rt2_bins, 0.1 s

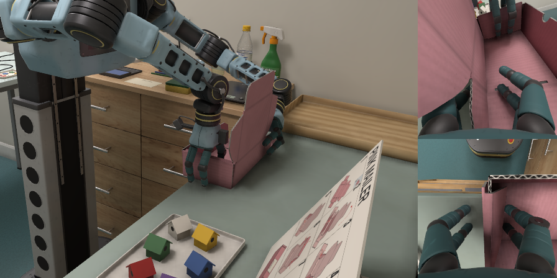R 454 -41 824, 0 0 -100, -4 100 0, 56, tips 19 -35 131, 19 36 131, -19 36 131, -19 -36 131. L 508 166 836, 9 -87 -48, -97 3 -25, 37, tips 19 27 131, 19 -27 131, -19 -27 131, -19 27 131. Base. Camera 903 -867 1313, -44 81 -39, 87 49 5

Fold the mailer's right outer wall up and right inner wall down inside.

0 131 128 130 128 116 128 141 128 128 128 128 128 128 128 129 129 128 128 128 128 128 128 128 128 128 204 128 128 128 128 128 128 128 128 128 128 128 128 128 128 128
